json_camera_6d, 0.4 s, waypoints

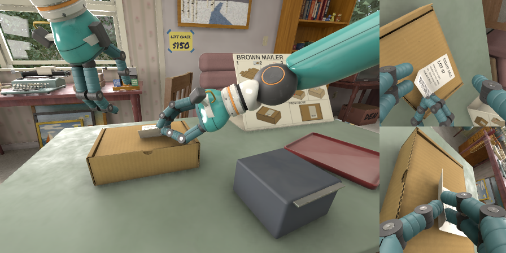R -55 2 377, -87 32 38, -21 -93 30, 0, tips 0 -8 145, 12 6 147, -12 6 146. L -155 -74 346, 11 58 81, 19 -81 55, 70, tips 0 44 146, 12 -43 147, -12 -44 147. Base. Camera 250, 0 -92 -39
{"right": {"position": [-0.055, 0.002, 0.377], "rotation": [-0.448, -0.183, -0.875, -0.212, -0.929, 0.303], "gripper": 0.000, "thumb": [0.000, -0.008, 0.145], "index": [0.012, 0.006, 0.147], "middle": [-0.012, 0.006, 0.146]}, "left": {"position": [-0.155, -0.074, 0.346], "rotation": [-0.974, -0.095, 0.204, 0.195, -0.811, 0.552], "gripper": 0.070, "thumb": [0.000, 0.044, 0.146], "index": [0.012, -0.043, 0.147], "middle": [-0.012, -0.044, 0.147]}, "base": [0.000, 0.000, 0.000]}

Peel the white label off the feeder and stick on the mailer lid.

{"right": {"position": [-0.053, 0.004, 0.377], "rotation": [-0.449, -0.186, -0.874, -0.213, -0.928, 0.307], "gripper": 0.000, "thumb": [0.000, -0.004, 0.143], "index": [0.012, 0.002, 0.145], "middle": [-0.012, 0.004, 0.145]}, "left": {"position": [-0.155, -0.075, 0.347], "rotation": [-0.976, -0.092, 0.196, 0.187, -0.811, 0.554], "gripper": 0.070, "thumb": [0.000, 0.045, 0.146], "index": [0.012, -0.043, 0.147], "middle": [-0.012, -0.043, 0.147]}, "base": [0.000, 0.001, -0.001]}
